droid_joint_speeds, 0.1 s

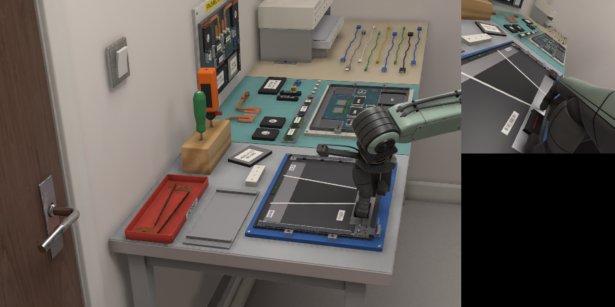R joints -14 5 84 -31 -109 123, 454 -26 15, 3 -1 -100, -41 -91 0, 34, tips 21 20 133, 21 93 134, 8 52 90, -13 49 79. Torso joints 840. Base. Camera 883 1237 753, -11 -90 -42, -99 14 -5

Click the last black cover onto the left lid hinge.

[0.00, -0.02, -0.07, 0.01, 0.08, 0.05, 0.71, 0.000, 0.000, 0.000, 0.000, 0.000, 0.000, 0.000, 0.000, 0.000, 0.000, 0.000, 0.000, 0.000, 0.000, 0.000, 0.00]
